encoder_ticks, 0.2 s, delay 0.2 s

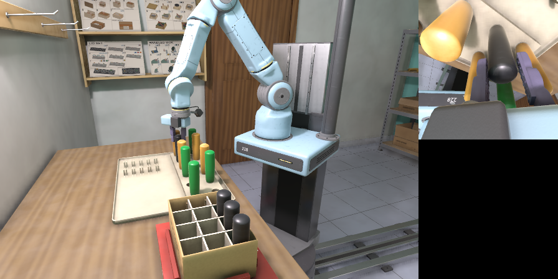R joints 34 29 11 128 -21 28 -33, 417 -163 108, 0 0 -100, 26 -97 0, 34. Torso joints 515. Camera 996 536 427, -68 -66 -33, -69 72 -2
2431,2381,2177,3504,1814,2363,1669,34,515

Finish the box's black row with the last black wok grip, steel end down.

2432,2381,2177,3504,1814,2363,1668,24,515
